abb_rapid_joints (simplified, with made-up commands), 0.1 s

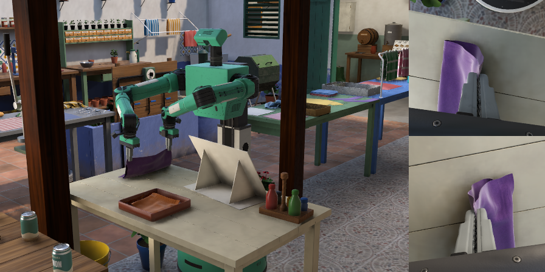R joints 80 20 -95 76 -99 84 59, 666 -92 117, -1 -7 -100, -3 -100 7, 2. L joints 91 5 -112 112 81 -66 107, 383 -80 116, -1 -7 -100, 4 100 -7, 2. Torso joints 700. Base. Camera 2434 1944 887, -74 -63 -24, -65 76 -1
T_ROB_R: MoveAbsJ [80.5,20.3,-94.9,76.0,-99.0,83.6,59.0], v10, fine, tool0;
T_ROB_R: g_MoveTo 2.4;
T_ROB_L: MoveAbsJ [90.6,5.3,-111.8,112.4,80.8,-66.1,106.7], v10, fine, tool0;
T_ROB_L: g_MoveTo 2.0;
Set_torso [699.6];
Set_base [0.0,0.0,0.0];

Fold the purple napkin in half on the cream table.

T_ROB_R: g_MoveTo 5.6;
T_ROB_L: g_MoveTo 0.0;
Set_base [0.0,0.2,0.0];
